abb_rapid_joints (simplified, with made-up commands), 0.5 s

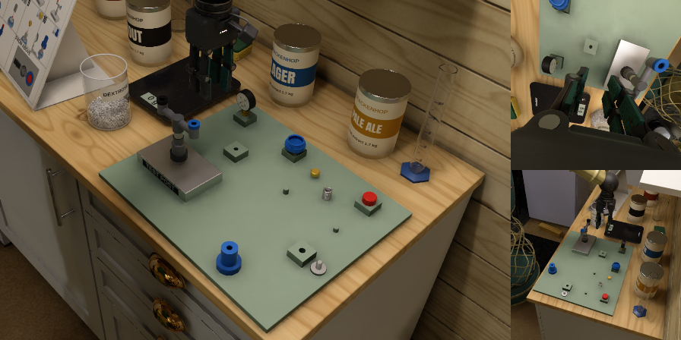R joints 142 17 14 86 -24 -61 -69, 831 -275 174, -1 1 -100, -99 13 1, 36. Torso joints 594. Camera 123 -903 827, 60 43 -68, 63 -77 6
MoveAbsJ [142.0,16.8,13.5,86.0,-23.9,-60.9,-69.3], v10, fine, tool0;
g_MoveTo 35.6;
Set_torso [593.5];

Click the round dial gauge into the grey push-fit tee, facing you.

MoveAbsJ [128.3,13.5,16.3,65.9,-22.6,-65.9,-73.3], v300, fine, tool0;
